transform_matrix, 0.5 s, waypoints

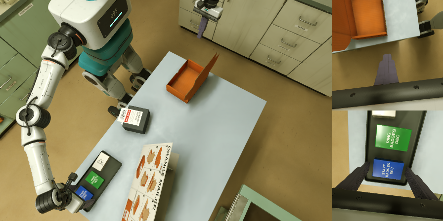R 360 -740 29, 0 0 -100, 100 -9 0, 98. L 491 229 181, -3 -20 -98, -99 13 0, 0. Base. Camera 681 -493 955, -18 31 -93, 88 47 -1
right matrix: 0.086 0.996 -0.004 0.360 0.996 -0.086 -0.004 -0.740 -0.004 -0.003 -1.000 0.029; gripper: 0.098
left matrix: -0.130 -0.991 -0.031 0.491 -0.971 0.133 -0.197 0.229 0.199 0.005 -0.980 0.181; gripper: 0.000
base: 0.000 0.000 0.000

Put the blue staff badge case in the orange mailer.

right matrix: 0.084 0.996 0.010 0.360 0.996 -0.084 -0.007 -0.740 -0.006 0.010 -1.000 0.030; gripper: 0.073
left matrix: -0.130 -0.991 -0.031 0.491 -0.971 0.134 -0.198 0.229 0.200 0.005 -0.980 0.182
